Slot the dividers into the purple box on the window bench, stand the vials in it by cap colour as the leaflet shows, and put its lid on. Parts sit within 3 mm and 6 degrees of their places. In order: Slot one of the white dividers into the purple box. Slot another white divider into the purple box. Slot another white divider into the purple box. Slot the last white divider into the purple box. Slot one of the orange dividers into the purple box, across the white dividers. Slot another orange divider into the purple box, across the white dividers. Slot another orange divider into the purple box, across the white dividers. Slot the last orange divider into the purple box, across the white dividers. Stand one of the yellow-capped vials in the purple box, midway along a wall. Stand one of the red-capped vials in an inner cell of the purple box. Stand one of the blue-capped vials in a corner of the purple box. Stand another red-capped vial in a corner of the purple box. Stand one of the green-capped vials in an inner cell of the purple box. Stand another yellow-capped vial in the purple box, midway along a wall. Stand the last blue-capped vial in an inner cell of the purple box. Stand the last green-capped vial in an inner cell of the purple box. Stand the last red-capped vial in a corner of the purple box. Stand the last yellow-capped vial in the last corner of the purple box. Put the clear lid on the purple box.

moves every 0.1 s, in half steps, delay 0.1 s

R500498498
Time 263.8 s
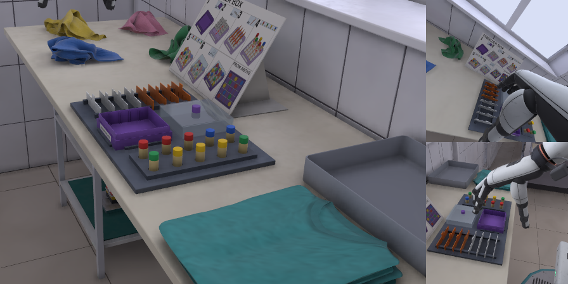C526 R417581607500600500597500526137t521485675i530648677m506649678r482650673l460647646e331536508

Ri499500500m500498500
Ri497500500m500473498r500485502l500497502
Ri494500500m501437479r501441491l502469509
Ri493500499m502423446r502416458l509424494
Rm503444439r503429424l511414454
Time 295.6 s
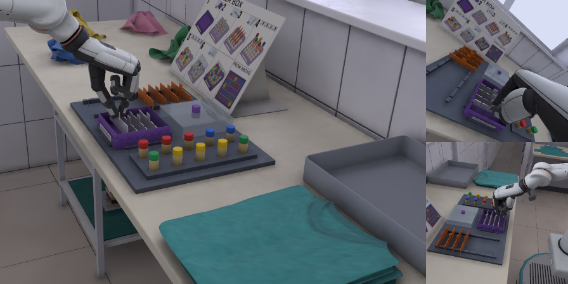C526 R452633552507600503592492538000t521557676i524574678m509564589r486560580l469559572e340558467

R499516497t500499500i500501500
R498508499i499501500
Rt499498500i499502500
Rt500498500i500502500
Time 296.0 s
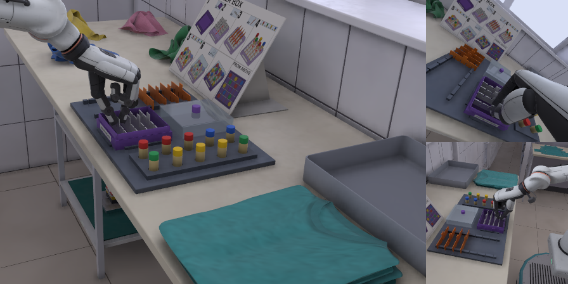C526 R451635551507600503592492538000t521555677i523576679m509564589r486560580l469559572e340558467

R501498498t500494500i499507500m500499502r500499502l500499502
Rt500496500m500501505r500496504l501497504
Ri499505500m500499507r500498508l501497508
Rm499498511r500499506l500499505
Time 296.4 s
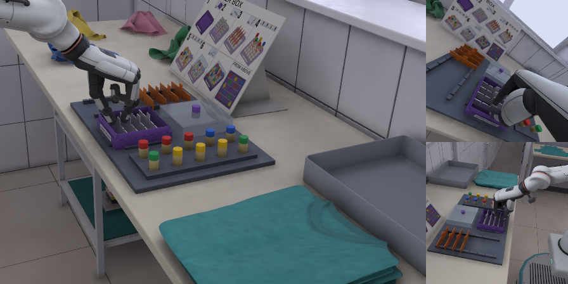C526 R451635551507600503592492538001t521551677i523581678m509565592r486557583l469557575e340558467

Ri500503500r500500504l500499503
Rt501499500m500501505r500500503l500500502
R500496500i499504500m500500503r500500503l501500502
R500476500t501498500i499504501m500500503r500500503l501500502
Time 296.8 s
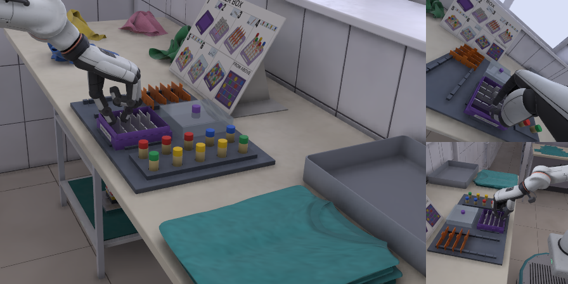C526 R451635551507600503592492538000t521551676i523581677m509563602r486557589l469556581e340558467

R502456505t500499500i499504501r500500503l501500503
R507450530m500499502r500500503
R511458561i500499500l500500502
R515476586
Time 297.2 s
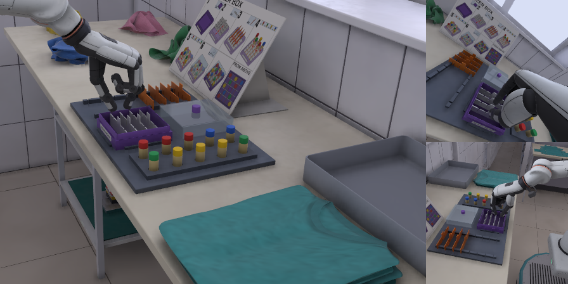C526 R453625558507600503592492538003t522549676i522585678m509562606r486557593l470556584e344557469

R516492594500498500500
R517500599
R517500599503498499500
R517500599
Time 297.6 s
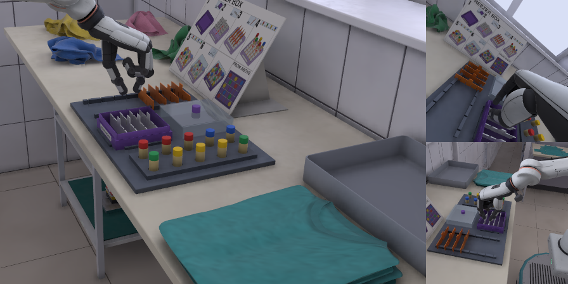C526 R456624579507600502592493538002t522549676i522584678m509562606r486557593l470556584e357555482

R519500599503496497500
R517502599
R517506592
R511520567
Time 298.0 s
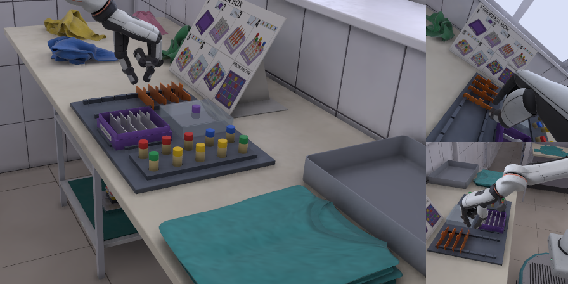C526 R460625598508600503591492540002t522549676i522584678m509562606r486557593l470556584e365557493

R507534536
R504524514
hold
hold
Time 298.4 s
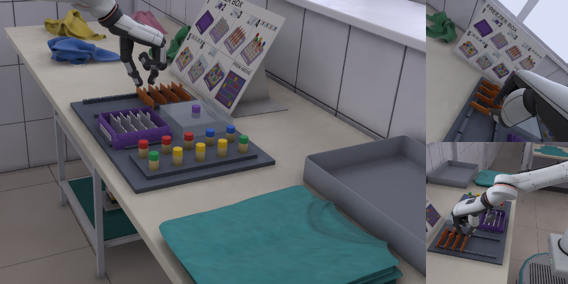C526 R462630606508600503591491540002t522549676i522584678m509562606r486557593l470556584e370559501

hold
R499498497
hold
R499504497
R501514496500498500500
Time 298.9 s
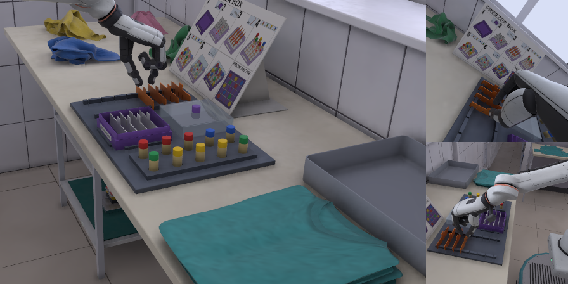C526 R461630606508600504591491540002t522549676i522584678m509562606r486557593l470556584e370559501

R501520496
R499520497
R499516497t500504500i501495500
R499510497
